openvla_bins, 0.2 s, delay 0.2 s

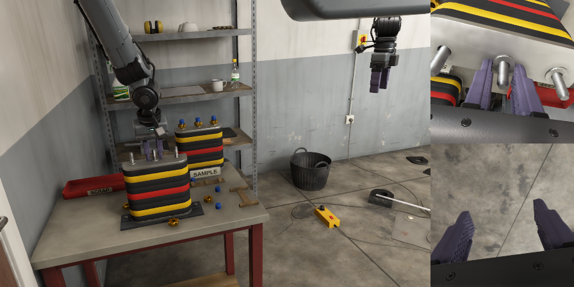R 591 -203 1072, 5 93 36, 70 -29 65, 76. L -192 35 929, -2 83 56, -95 15 -26, 26. Base. Camera 573, -5 -93 -36

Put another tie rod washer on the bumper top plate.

128 128 128 128 128 128 206 128 128 128 128 128 128 109 128 128 128
